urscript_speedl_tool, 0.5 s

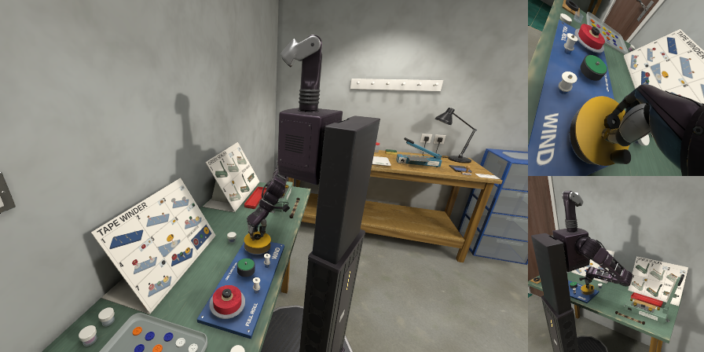R -21 607 845, 0 100 -1, -82 0 -57, 16, tips 14 18 105, 13 57 105, 5 38 59, -8 35 51, -18 34 48. Base. Camera 686, 0 38 93, 100 -1 0

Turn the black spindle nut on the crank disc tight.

speedl(in_tool([0.000, 0.000, 0.000, 0.00, 0.00, 0.00]), a=5)
rq_move(234)
set_thumb([-0.027, 0.019, -0.001])
set_index([0.027, -0.020, -0.001])
set_middle([0.000, 0.000, 0.000])
set_ring([0.000, 0.000, 0.000])
set_little([0.000, 0.000, 0.000])
set_base([0.000, 0.000, 0.000])
